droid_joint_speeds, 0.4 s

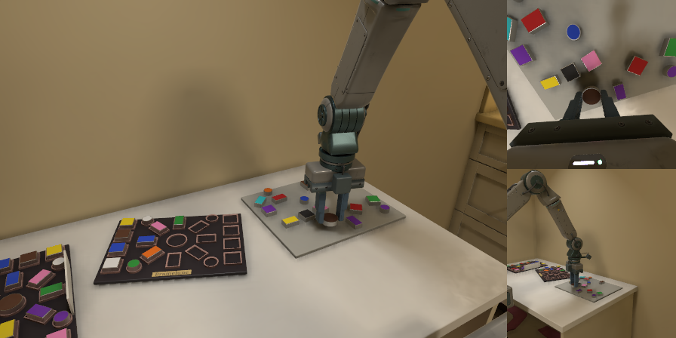R joints 13 41 -1 109 3 30 -1, 528 -112 39, -1 1 -100, -26 -97 -1, 35. Torso joints 538. Base. Camera 31 319 469, 80 -40 -45, -45 -89 -1

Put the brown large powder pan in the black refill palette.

[-0.32, -0.04, -0.02, -0.07, 0.02, 0.11, 0.28, 0.74, 0.000, 0.000, 0.000, 0.000]
